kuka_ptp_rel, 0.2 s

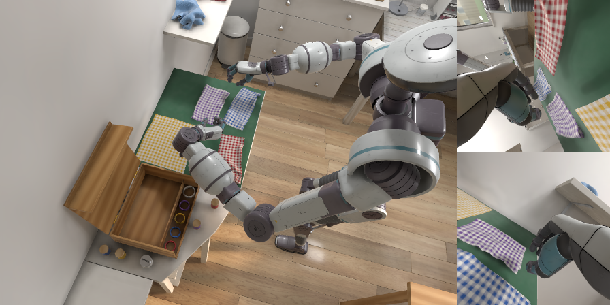R joints 14 60 -20 120 7 -41 56, 629 -358 100, 40 3 -92, 92 4 40, 24, tips 21 35 154, 30 80 154, 6 80 154. L joints 51 19 -37 81 97 -86 -157, 665 -77 98, 30 -85 -44, 96 26 13, 22, tips 21 -37 153, 30 -80 154, 6 -79 154. Torso joints 521. Base. Camera 440 741 1328, 7 -49 -87, -95 -29 9

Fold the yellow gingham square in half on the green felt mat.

R: PTP_REL {A1 -0.05, A2 -0.05, A3 -0.04, A4 -0.07, A5 -0.03, A6 0.04, A7 -0.01}
R: GRIP(33.7)
R: SET_thumb({thumb_x 0.1, thumb_y -6.1, thumb_z -0.6})
R: SET_index({index_x -0.2, index_y 6.4, index_z 0.5})
R: SET_middle({middle_x 0.0, middle_y 5.6, middle_z 0.0})
L: PTP_REL {A1 0.12, A2 0.40, A3 -0.60, A4 0.34, A5 0.28, A6 0.91, A7 1.55}
L: GRIP(33.7)
L: SET_thumb({thumb_x 0.0, thumb_y 6.6, thumb_z 0.0})
L: SET_index({index_x 0.0, index_y -5.6, index_z 0.0})
L: SET_middle({middle_x 0.0, middle_y -6.6, middle_z 0.0})
